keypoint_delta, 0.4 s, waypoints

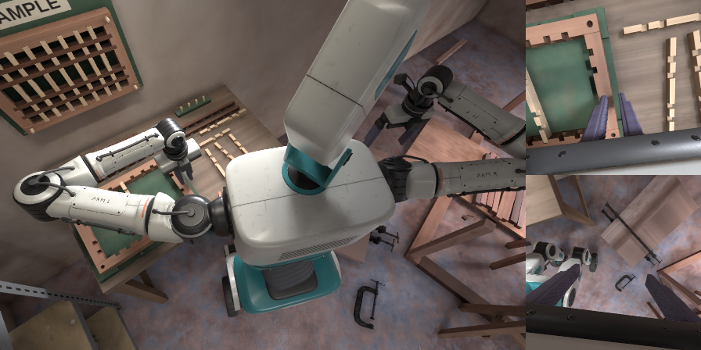R 453 690 512, 0 100 0, 97 0 24, 128. L -193 858 442, 0 100 0, 80 0 60, 21. Base. Camera 1729, 8 87 48, 100 -9 0

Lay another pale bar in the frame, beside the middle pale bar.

R500500500500500500500500500 L610514565502499500501500501 B500500500
